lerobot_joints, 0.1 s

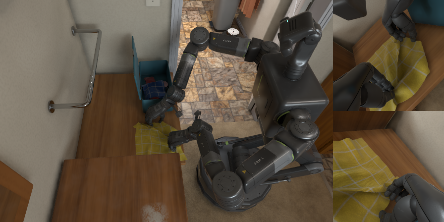R joints 100 21 -119 91 48 -46 75, 576 -42 24, 2 -5 -100, 94 34 0, 31, tips 15 24 124, 21 70 126, 4 70 125, -13 71 121, -27 73 109. L joints 86 37 -105 117 33 -71 89, 470 89 25, 0 0 -100, -99 12 0, 0, tips 15 -44 124, 19 -56 127, 4 -50 126, -13 -47 122, -28 -49 109. Torso joints 198. Base. Camera 544 628 1021, -2 -60 -80, -100 -1 3
{"right_j1.pos": 99.6, "right_j2.pos": 20.9, "right_j3.pos": -118.9, "right_j4.pos": 90.8, "right_j5.pos": 48.2, "right_j6.pos": -45.9, "right_j7.pos": 75.1, "right_grip.pos": 32, "right_thumb_x.pos": 15.3, "right_thumb_y.pos": 24.0, "right_thumb_z.pos": 124.0, "right_index_x.pos": 21.0, "right_index_y.pos": 69.9, "right_index_z.pos": 125.6, "right_middle_x.pos": 3.8, "right_middle_y.pos": 70.1, "right_middle_z.pos": 125.5, "right_ring_x.pos": -12.6, "right_ring_y.pos": 70.9, "right_ring_z.pos": 121.4, "right_little_x.pos": -27.5, "right_little_y.pos": 72.7, "right_little_z.pos": 109.2, "left_j1.pos": 86.3, "left_j2.pos": 36.7, "left_j3.pos": -104.8, "left_j4.pos": 117.1, "left_j5.pos": 32.7, "left_j6.pos": -70.7, "left_j7.pos": 88.9, "left_grip.pos": 0, "left_thumb_x.pos": 15.3, "left_thumb_y.pos": -43.5, "left_thumb_z.pos": 124.2, "left_index_x.pos": 18.9, "left_index_y.pos": -55.7, "left_index_z.pos": 127.0, "left_middle_x.pos": 4.2, "left_middle_y.pos": -49.9, "left_middle_z.pos": 126.0, "left_ring_x.pos": -12.7, "left_ring_y.pos": -46.8, "left_ring_z.pos": 121.6, "left_little_x.pos": -27.6, "left_little_y.pos": -49.2, "left_little_z.pos": 109.1, "t1.pos": 197.6, "forward.pos": 0.0, "left.pos": 0.0, "turn_left.pos": 0.0}

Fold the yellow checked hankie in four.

{"right_j1.pos": 99.4, "right_j2.pos": 19.7, "right_j3.pos": -118.7, "right_j4.pos": 88.9, "right_j5.pos": 49.2, "right_j6.pos": -45.5, "right_j7.pos": 74.3, "right_grip.pos": 32, "right_thumb_x.pos": 15.4, "right_thumb_y.pos": 23.6, "right_thumb_z.pos": 124.0, "right_index_x.pos": 21.0, "right_index_y.pos": 69.9, "right_index_z.pos": 125.2, "right_middle_x.pos": 3.8, "right_middle_y.pos": 69.7, "right_middle_z.pos": 125.1, "right_ring_x.pos": -12.5, "right_ring_y.pos": 70.1, "right_ring_z.pos": 121.4, "right_little_x.pos": -27.4, "right_little_y.pos": 72.5, "right_little_z.pos": 109.2, "left_j1.pos": 86.3, "left_j2.pos": 36.7, "left_j3.pos": -104.8, "left_j4.pos": 117.1, "left_j5.pos": 32.7, "left_j6.pos": -70.7, "left_j7.pos": 88.9, "left_grip.pos": 0, "left_thumb_x.pos": 18.4, "left_thumb_y.pos": -69.1, "left_thumb_z.pos": 111.9, "left_index_x.pos": 19.5, "left_index_y.pos": -34.9, "left_index_z.pos": 118.7, "left_middle_x.pos": 4.7, "left_middle_y.pos": -41.3, "left_middle_z.pos": 121.7, "left_ring_x.pos": -12.6, "left_ring_y.pos": -47.0, "left_ring_z.pos": 121.6, "left_little_x.pos": -27.5, "left_little_y.pos": -49.4, "left_little_z.pos": 109.1, "t1.pos": 197.7, "forward.pos": 0.0, "left.pos": 0.0, "turn_left.pos": 0.0}
